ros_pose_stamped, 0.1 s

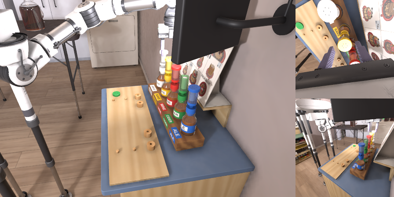R 800 207 273, 0 -1 -100, 100 0 0, 55. Base. Camera 674 -652 606, 3 83 -56, 100 -3 1
pose: {position: {x: 0.7998, y: 0.2069, z: 0.2726}, orientation: {x: 0.705, y: 0.709, z: -0.001, w: 0.004}}
gripper: {position: 0.0555}
base: {forward: 0.0000, left: 0.0000, turn_left: 0.000}

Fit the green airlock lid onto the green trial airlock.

pose: {position: {x: 0.7831, y: 0.2106, z: 0.2926}, orientation: {x: 0.708, y: 0.706, z: -0.001, w: 0.004}}
gripper: {position: 0.0585}
